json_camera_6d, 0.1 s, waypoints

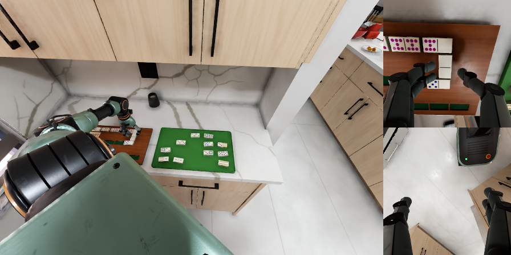R 322 519 431, 8 69 72, -73 -46 52, 126, tips 0 -75 146, 12 74 147, -12 74 147. L -348 39 920, 0 64 76, 99 8 -7, 38, tips 0 28 146, 12 -28 147, -12 -27 147. Base. Head 40 50. Camera 783, 0 -65 -76
{"right": {"position": [0.322, 0.519, 0.431], "rotation": [-0.684, 0.561, -0.467, -0.726, -0.455, 0.516], "gripper": 0.126, "thumb": [0.000, -0.075, 0.146], "index": [0.012, 0.074, 0.147], "middle": [-0.012, 0.074, 0.147]}, "left": {"position": [-0.348, 0.039, 0.920], "rotation": [0.101, -0.761, 0.641, 0.995, 0.076, -0.066], "gripper": 0.038, "thumb": [0.000, 0.028, 0.146], "index": [0.012, -0.028, 0.147], "middle": [-0.012, -0.027, 0.147]}, "base": [0.000, 0.000, 0.000], "head": [0.700, 0.868]}

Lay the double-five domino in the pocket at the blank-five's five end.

{"right": {"position": [0.323, 0.519, 0.431], "rotation": [-0.686, 0.568, -0.455, -0.723, -0.460, 0.515], "gripper": 0.126, "thumb": [0.000, -0.075, 0.146], "index": [0.012, 0.074, 0.147], "middle": [-0.012, 0.074, 0.147]}, "left": {"position": [-0.253, 0.048, 0.900], "rotation": [0.348, -0.716, 0.605, 0.937, 0.267, -0.224], "gripper": 0.043, "thumb": [0.000, 0.030, 0.146], "index": [0.012, -0.030, 0.147], "middle": [-0.012, -0.030, 0.147]}, "base": [0.000, 0.000, 0.000], "head": [0.697, 0.868]}
